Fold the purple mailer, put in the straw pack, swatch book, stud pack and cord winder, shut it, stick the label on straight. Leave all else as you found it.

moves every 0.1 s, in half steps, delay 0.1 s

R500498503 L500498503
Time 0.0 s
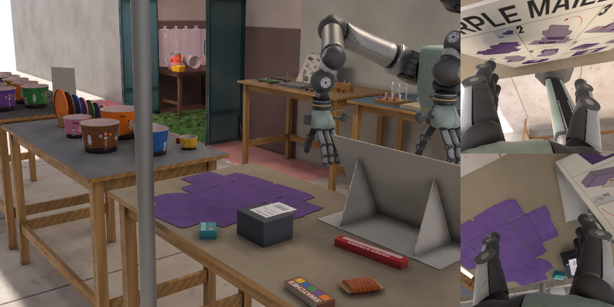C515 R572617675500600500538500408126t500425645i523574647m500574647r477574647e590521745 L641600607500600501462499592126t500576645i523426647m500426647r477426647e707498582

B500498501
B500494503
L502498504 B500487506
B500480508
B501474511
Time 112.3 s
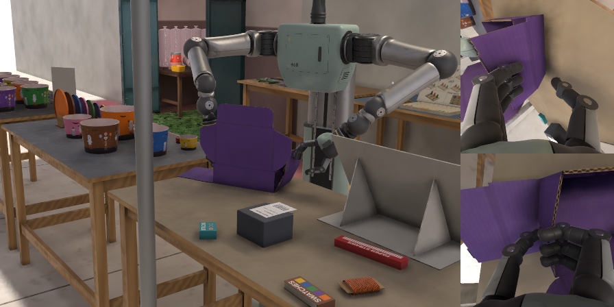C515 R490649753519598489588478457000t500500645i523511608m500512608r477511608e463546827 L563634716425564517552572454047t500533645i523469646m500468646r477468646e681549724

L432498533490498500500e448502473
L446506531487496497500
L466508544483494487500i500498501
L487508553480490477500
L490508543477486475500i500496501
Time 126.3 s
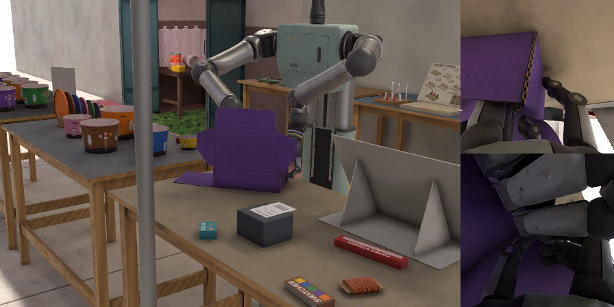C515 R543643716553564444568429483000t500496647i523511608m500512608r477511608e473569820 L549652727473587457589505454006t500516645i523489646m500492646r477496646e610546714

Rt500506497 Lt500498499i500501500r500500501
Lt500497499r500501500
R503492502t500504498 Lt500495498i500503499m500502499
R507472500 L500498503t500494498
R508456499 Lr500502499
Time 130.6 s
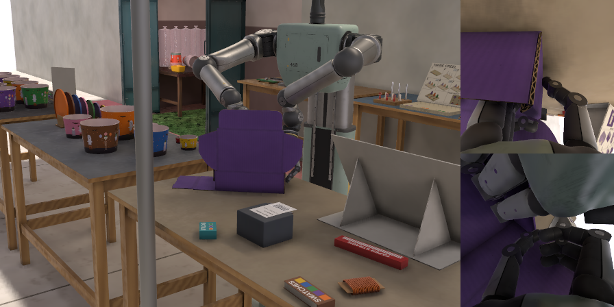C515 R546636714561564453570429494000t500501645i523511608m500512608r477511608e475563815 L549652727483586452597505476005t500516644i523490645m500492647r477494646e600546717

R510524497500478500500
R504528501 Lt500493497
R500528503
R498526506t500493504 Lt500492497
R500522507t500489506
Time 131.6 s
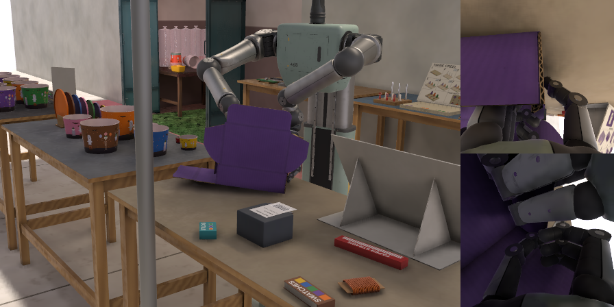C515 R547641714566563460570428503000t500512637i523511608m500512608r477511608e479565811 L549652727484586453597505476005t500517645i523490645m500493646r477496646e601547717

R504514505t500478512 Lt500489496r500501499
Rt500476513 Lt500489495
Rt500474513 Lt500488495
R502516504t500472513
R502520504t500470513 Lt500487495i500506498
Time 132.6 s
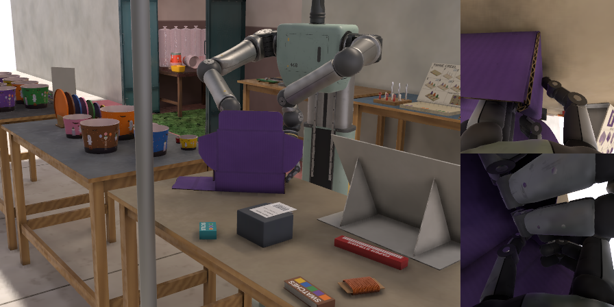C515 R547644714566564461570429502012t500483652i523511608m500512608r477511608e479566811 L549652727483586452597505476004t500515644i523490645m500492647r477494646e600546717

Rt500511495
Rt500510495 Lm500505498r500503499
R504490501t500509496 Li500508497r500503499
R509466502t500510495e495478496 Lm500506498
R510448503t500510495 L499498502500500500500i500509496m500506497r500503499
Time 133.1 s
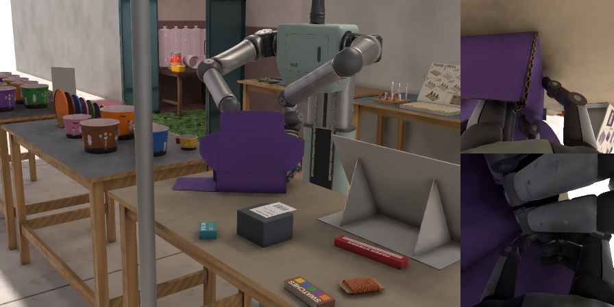C515 R546644714566564460571429502000t500495647i523511608m500512608r477511608e479566811 L549652727484586452597505476004t500515644i523489645m500493647r477495646e600546717

R509450502t500510495
R507466500t500510496 Lt500487494
R504482501t500505498 Li500510495
Rt500498502 L500500503i500510496
Rt500495503
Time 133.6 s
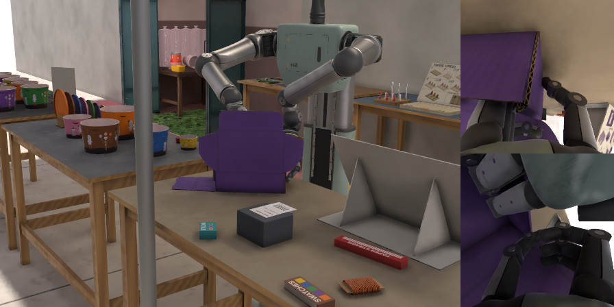C515 R548634714566564461570429502000t500505642i523511608m500512608r477511608e477560811 L549652727484586452597505476004t500515644i523490645m500493647r477495646e600546717

Li500510496
Lt500492497i500504499m500505498r500502499
L502500501500492497500t500488495m500508496r500506497
L500500503500482497500t500479490i500509496m500513494r500512494
L500502503498478496500t500474486i500512495m500516493r500515493e461498518
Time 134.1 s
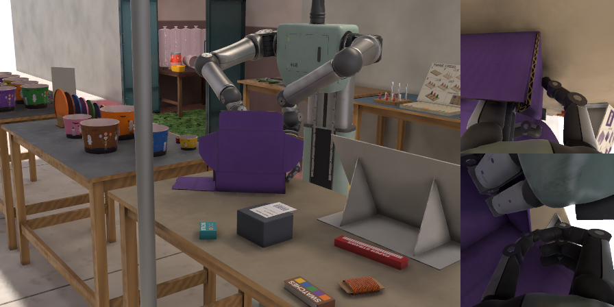C515 R548634714566564461570429502000t500501645i523511608m500512608r477511608e477560811 L549652727485586452597505478004t500515644i523490645m500493647r477495646e599547718

L500502503499480494500t500478489i500509496m500513494r500513494e456484521
L500502503501486496500t500476487m500514494r500515493e467482517
L502504501500492497500t500473485i500510496m500516493r500517492e477490513
L504502501500498500500t500471483i500511495m500517492r500518491
L504500501501502506500
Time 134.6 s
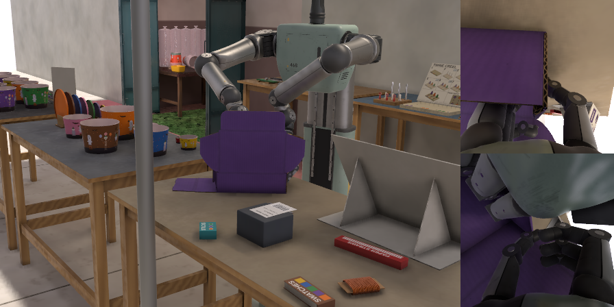C515 R548634714566564461570429502000t500501645i523511608m500512608r477511608e477560811 L549653727495586450600501492003t500514644i523492644m500494646r477495646e590544723

L504500501501504508500
L504498501501504508500
hold
hold
hold
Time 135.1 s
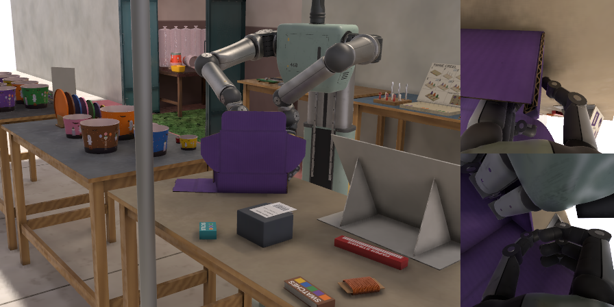C515 R548634714566564461570429502000t500501645i523511608m500512608r477511608e477560811 L549652727489586451599506490002t500514644i523492645m500494646r477495646e593543721

R502504501500496500500 L500500500506498495500t500484493i500506498m500510496r500510496
R503508500500492500500 L500500500509496492500t500498500i500501500m500501500r500501500
R504506501 L500500500502498497500t500499500i500501500m500501500r500501500
R502502501 L502500501493500502500t500499500m500501500r500501500
L503500502492502504500t500498499i500501499
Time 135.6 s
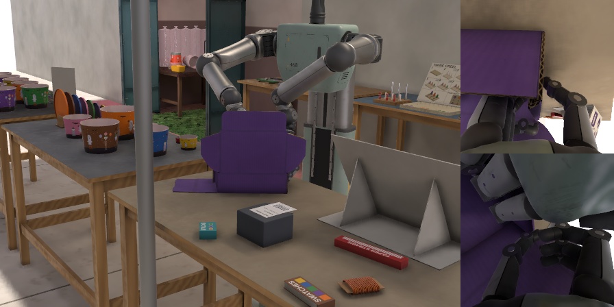C515 R548636714567564463570429505000t500501645i523511608m500512608r477511608e478560810 L549652727493588453600503491005t500515644i523491645m500493647r477494647e593543721

Lt500498499r500501499
hold
Lt500497499i500502499m500502499r500502499
R502500501
R504510501500492500500 Lt500496498
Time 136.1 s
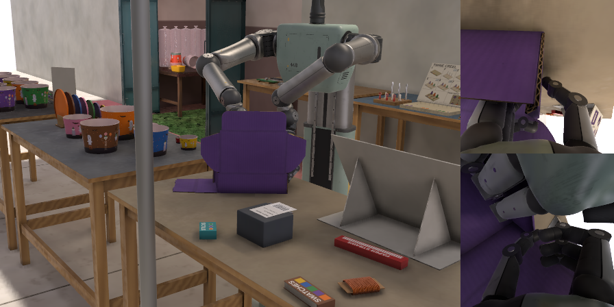C515 R548636714567564463570429505000t500501645i523511608m500512608r477511608e478560810 L549652727491586450599505490006t500516644i523491645m500492647r477493647e592543721

R507522500500486500500 Li500503499m500503498r500503499
R504526501500488500500
R502528504t500496502 Lt500495498r500503499
R501528506 Li500503499
R500526507t500490505 Lt500494498m500503499
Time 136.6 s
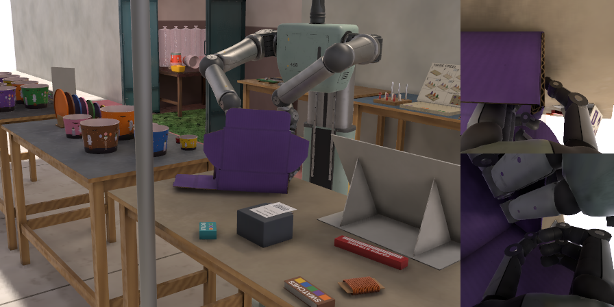C515 R548640713570563468569429510000t500510639i523511608m500512608r477511608e482561807 L549652727491586450599505490005t500516644i523491645m500493646r477495646e592543721

Rt500485508
R504516505t500484509 L499500502t500493497i500503499
Rt500486509 Lt500492497i500504499
R504514505t500484510 Lt500491497
Rt500482511
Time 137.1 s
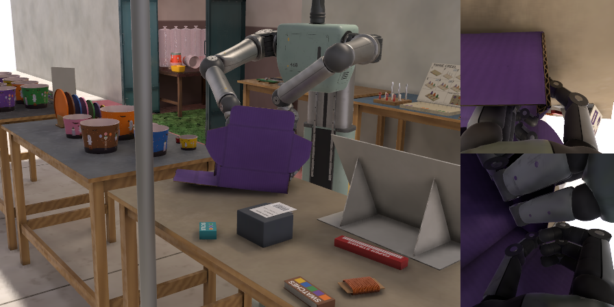C515 R548641713570563468569428510000t500511638i523511608m500512608r477511608e482563806 L549652727491586450599505490005t500517644i523491645m500493646r477495646e593543721

Rt500481511 L499500502500500500500t500490496r500501499
Rt500479512
Rt500477512 Lt500489496
Rt500475513 Li500504499
R505518504t500474513 Lt500488496m500503500
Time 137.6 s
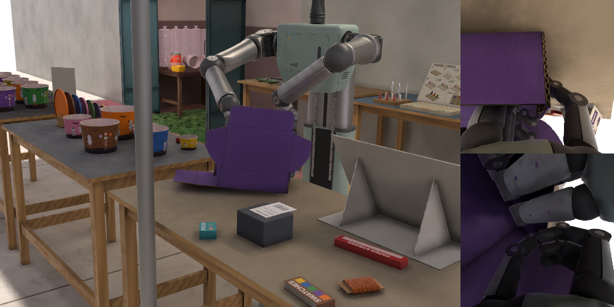C515 R548641713571563468569428510000t500511638i523511608m500512608r477511608e482563806 L550652727491586450599505491005t500517644i523491645m500493646r477495646e593543721

R505522504t500472514 Lr500501500
R506520505t500470513 Lt500488495i500505499
Rt500485504 Lt500488496r500501500
Rt500506498 Lt500489495i500505498m500504498
Rt500516494 Lt500489495r500502499
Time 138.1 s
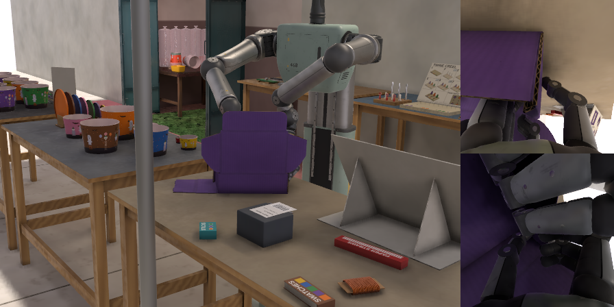C515 R548644714570564468569429510012t500482652i523511608m500512608r477511608e483564806 L549652727491586450599505491004t500515644i523491646m500492648r477494647e592543721

Rt500516493 Lt500489495i500506497
Rt500510495 Lm500505498r500503499
Rt500509496
R506494502t500508496 Lt500488495m500505498
R508474503t500508496 Li500507497r500503499
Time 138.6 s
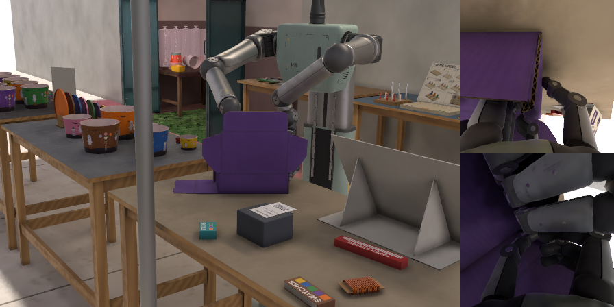C515 R548644714570564468570429509000t500495647i523511608m500512608r477511608e483564806 L549652727491586450599505491004t500515644i523491645m500493647r477494646e592543721

R510450503t500509496 Lm500505497
R512448501t500509496
R510462503 Lt500488494i500508496m500506497
R506480502t500503499 Li500509496
Rt500498501 Li500510496
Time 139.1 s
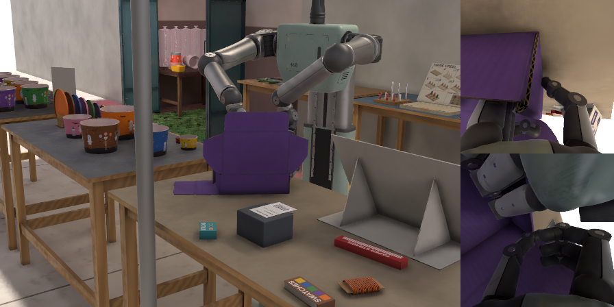C515 R549635714570564468570429510000t500504643i523511608m500512608r477511608e480559807 L549652727491586450599505491004t500514644i523490645m500492647r477495646e592544721

Rt500496502
Lm500507497
L502498501500500500500t500492498i500504499m500506498
L500500503501492498500t500486494i500507498m500510496r500508497
L500500503501484496500t500476487i500512495m500515493r500514493e479500511
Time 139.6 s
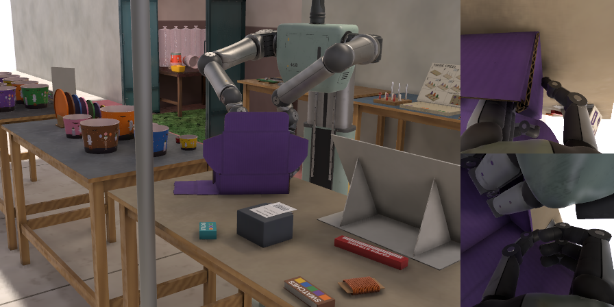C515 R549635714570564468570429510000t500501645i523511608m500512608r477511608e480559807 L549652727491586450600505492004t500515644i523489645m500492647r477494646e592544721

L499502502499478494500t500472483i500514493m500517491r500517491e463494522
L499502502499478494500i500513494e463490522
L499502502501484496500t500472484m500517492r500518491
Li500511496
L503502502500500500500
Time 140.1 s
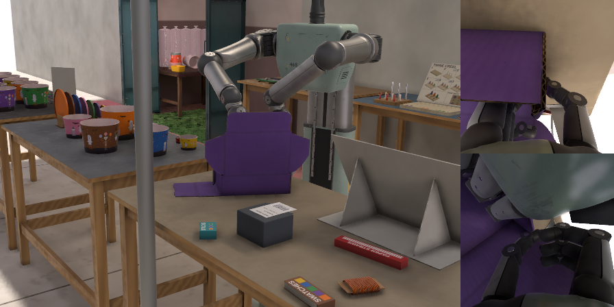C515 R549634714570564468570429510000t500500645i523511608m500512608r477511608e480559807 L549653727503587450600501508002t500514643i523492644m500493646r477495646e585542725

L503500502499502504500
L504498501500504507500
L504498501500504507500e510494493
L503498502
L502498504500500503500
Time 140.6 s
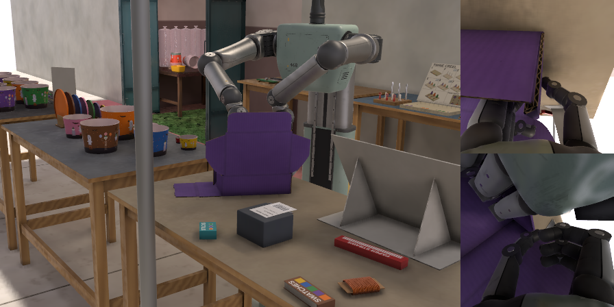C515 R549635714570564468570429510000t500500645i523511608m500512608r477511608e480559807 L549652727497586450600506505002t500514643i523492645m500493646r477495646e587541724

hold
Lt500475486i500511495m500515492r500516492
Lt500478489i500509496m500513494r500514494
R504496501505490504500 Lt500491497i500504499m500505498r500505498
R507494500510476507500 Lt500499500i500501500m500501500r500501500
R511492499511470509500 Lt500499500i500501500m500501500r500501500
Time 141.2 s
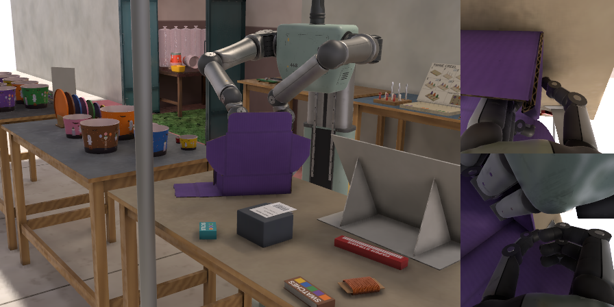C515 R549635714570564469570429510000t500500645i523511608m500512608r477511608e481558806 L549652728497587450600506505003t500514643i523491645m500493647r477494646e587541724

R512494497511472509500
R514496501506482505500 Lt500498499m500501499
R515500504503494502500 Li500501499
R511510506 Lm500502499r500502499
R505516504500500500500 Lt500497499i500502499
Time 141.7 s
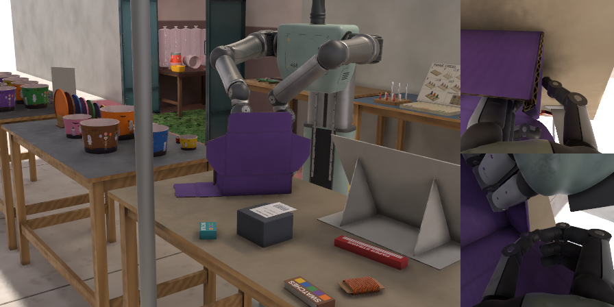C515 R553634714570570490571432519000t500500645i523511608m500512608r477511608e493552795 L549652727497587450600507505006t500516644i523490646m500492647r477493647e587541724

R502520504 Lm500503499
R500518503 Lt500496498r500503498
R502516504 Lt500495498
R503518502t500496502 Li500503499m500503499
hold
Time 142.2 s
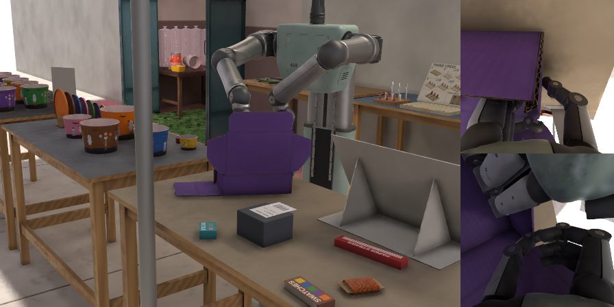C515 R553638714570570489571432519000t500505642i523511608m500512608r477511608e494554795 L549652727497587450600506505005t500516644i523490645m500492647r477494646e587541724

R504512505 Lt500494498m500503499r500503499
hold
Rt500491506 Lm500504499
Rt500489506 Lt500493497i500503499
R506516505t500488507 Lr500504499
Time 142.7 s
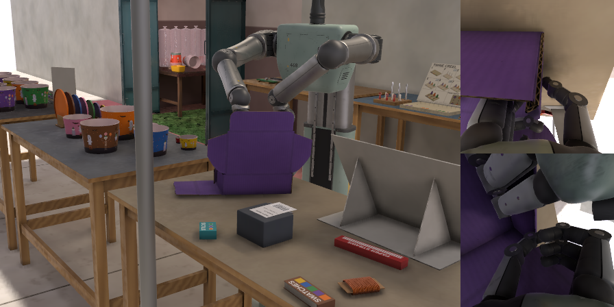C515 R553639714570570489571432519000t500509640i523511608m500512608r477511608e495555794 L549652727497587450600506505005t500516644i523491645m500493647r477494646e587541724

R505524506t500487507 Lt500492497i500504499
R504528505t500481509 Lm500504498
R504530505 Lt500491497
R504530505t500477511
R505528506t500475512 Lt500490496
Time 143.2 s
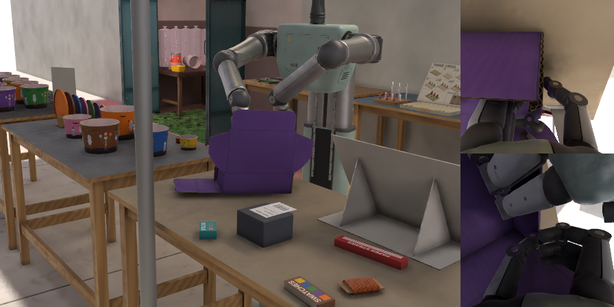C515 R553640713571570489570432520000t500513637i523511608m500512608r477511608e496556794 L549652728497587450600507505005t500516644i523491646m500493647r477495647e588541724

Rt500469515 Li500504498
Rt500467516 Lt500489496r500503498
Rt500465516 Lt500489495i500505498m500504498
R504526508t500462517
R502526507t500460517 Lt500488495
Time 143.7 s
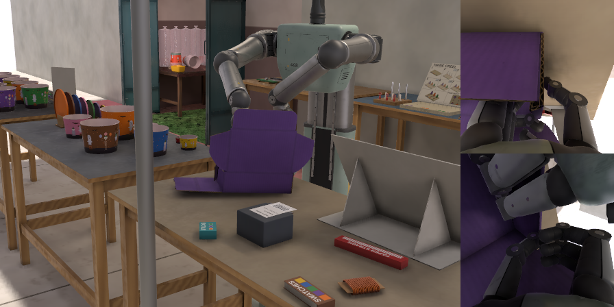C515 R553641713571570489570432520000t500514636i523511608m500512608r477511608e496556794 L549652728497587450600507505005t500516644i523491645m500493647r477495646e588541724

R501526506t500458517
R500526507t500456517 Lt500488495r500504498
R498528506t500457516
R498530506t500455515 Lm500505497
Rt500454514 Lt500488495i500506498m500506497
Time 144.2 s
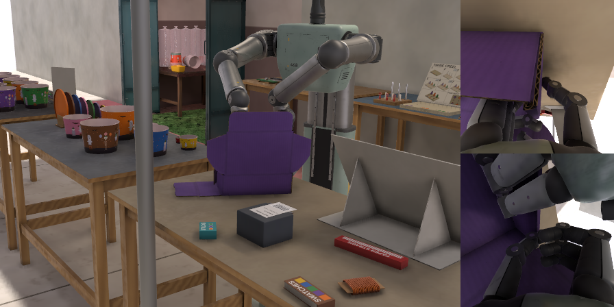C515 R552640713571569489570431520000t500511639i523511608m500512608r477511608e496556794 L549652728497586450600506505004t500515644i523491645m500492647r477493646e588541724

R501532506 Lr500506498
hold
Lt500488494m500507497
Rt500454514 Lr500507497
hold
Lt500492497i500503499m500506497r500506497
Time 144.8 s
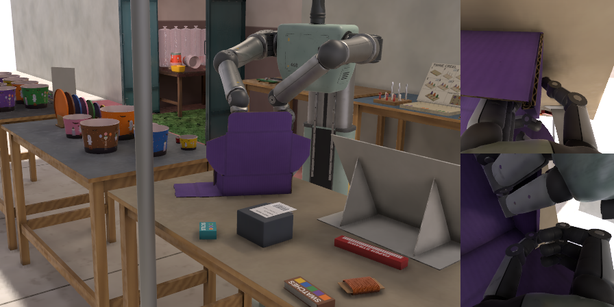C515 R552640713571569489570431520000t500510640i523511608m500512608r477511608e496556794 L549652728497587450600506505004t500514643i523491645m500492647r477493647e588541724

R502522504 Lt500486494i500507498m500510496r500510496
R503508502 L500496500t500476488i500512495m500515493r500516493
R503494502 Lt500471483i500515493m500518491r500518491
R502486501t500460511 Lt500472484
R498478496502506501500t500465508 L504496495497504500500t500476487i500513494m500515493r500515492
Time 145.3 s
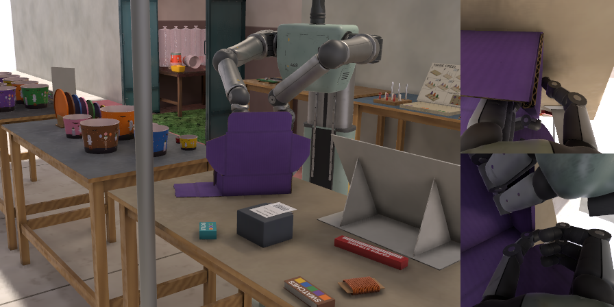C515 R552637714571570490570432520000t500499646i523511608m500512608r477511608e495554794 L549652728497587450600507505003t500514643i523491646m500493647r477494647e588541724

R495468491500512503500t500471506e485482506 L507496490497510500500t500481491i500510496m500513495r500513494
R488460486499518502500t500476504e476478512 L514496485498516499500t500478489i500512495m500515493r500515493
R484456488500520500500t500488502 L516496482500518500500
R460460499500520500500t500520495 L516498479500520500500t500478488e548500471
R431470515499522502500t500524494 L515498477498524499500t500475486i500514494m500516492r500516492e561512466
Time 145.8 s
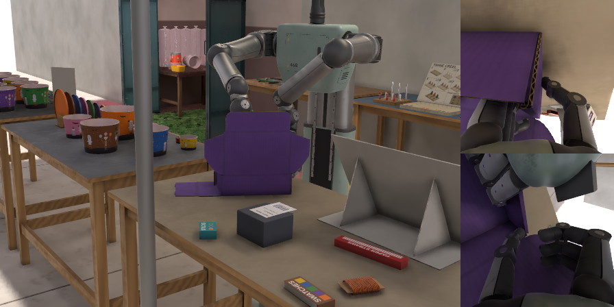C515 R550628710569570482572432511027t500467654i523511608m500512608r477511608e489549797 L551652724491586450600507494003t500514644i523491646m500493647r477494647e593539721

R422478536503520510500t500527492 L514500475498524499500t500472484i500516493m500518491r500517491e572518465
R428482551508518519500t500517494 L512500474500526500500e583516468
R442488562513518523500t500511496 L514498473499528502500e588512471
R449496569515518524500 L516500472500528500500e590516478
R452494569515516524500t500503499 L511498473498526499500e585518482
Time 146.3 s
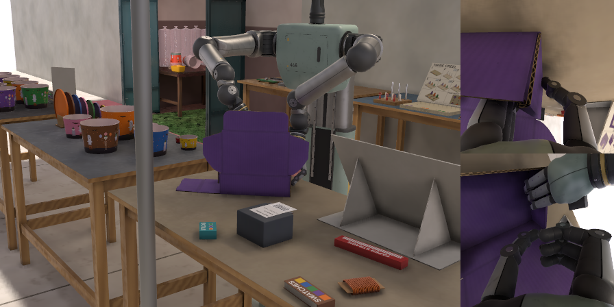C515 R531623720556579474581441493000t500497646i523511608m500512608r477511608e474542811 L554652717480586454596507471003t500514643i523491646m500493647r477495647e613542713

R453504575517516523500t500502499 L508500473497526500500e579518490
R453506575517516523500 L506498472497526500500e570508491
R454518576521514521500 L505500476500526500500e565510497
R450514568523512523500 L503496477500524500500e560512501
R451522563523508523500 L505498481500520500500
